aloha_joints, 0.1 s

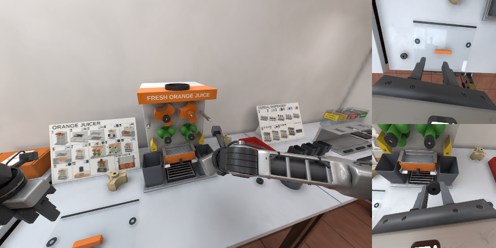R joints 73 47 -80 127 31 -77 -123, 495 -120 223, 77 14 -62, 33 -92 21, 30. L joints 102 85 -100 127 86 -84 -138, 353 341 193, 15 0 -99, 0 -100 0, 42. Torso joints 396. Base. Camera 132 -8 542, 90 -8 -42, -9 -100 0
[1.777, 1.490, -1.748, 2.215, 1.505, -1.470, -2.412, 0.38, 1.280, 0.821, -1.391, 2.220, 0.547, -1.340, -2.147, 0.27, 0.396, 0.000, 0.000, 0.000]

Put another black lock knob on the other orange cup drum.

[1.777, 1.490, -1.748, 2.215, 1.505, -1.470, -2.412, 0.38, 1.330, 0.819, -1.449, 2.236, 0.385, -1.303, -2.295, 0.00, 0.396, 0.000, 0.000, 0.000]
